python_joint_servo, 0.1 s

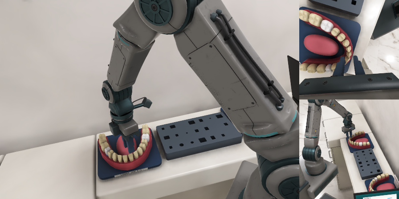R joints -20 29 -25 117 20 38 95, 506 -1 110, 1 1 -100, -92 39 -1, 23. Torso joints 532. Base. Camera 78 379 627, 54 -66 -52, -81 -58 -11
arm.servo_j([-0.352, 0.507, -0.437, 2.034, 0.351, 0.663, 1.657])
arm.gripper.move(0.023)
torso.move(0.532)
base.move(0.000, 0.000, 0.000)

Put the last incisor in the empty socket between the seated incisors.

arm.servo_j([-0.308, 0.446, -0.390, 2.018, 0.257, 0.719, 1.426])
arm.gripper.move(0.057)
